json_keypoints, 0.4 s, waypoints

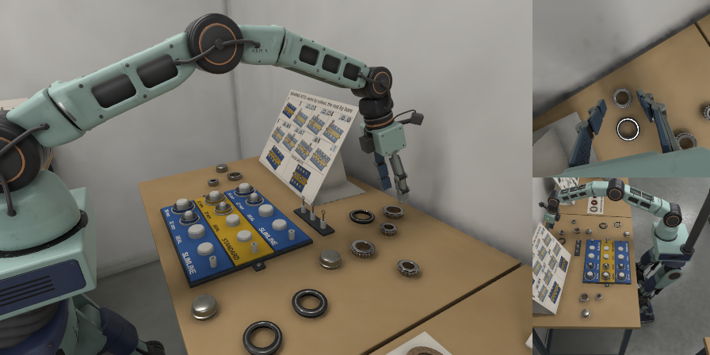R 785 -82 66, 29 -9 -95, -28 -96 1, 68. Base. Camera 188 -591 435, 39 83 -40, 89 -45 -6
{"arm": {"points": [750.3, -70.9, 180.0, 796.7, -39.3, 65.1, 772.4, -124.1, 65.9]}, "base": [0.0, 0.0, 0.000]}

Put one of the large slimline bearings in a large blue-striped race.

{"arm": {"points": [759.2, -73.6, 133.5, 805.4, -41.5, 18.8, 781.6, -126.4, 19.3]}}
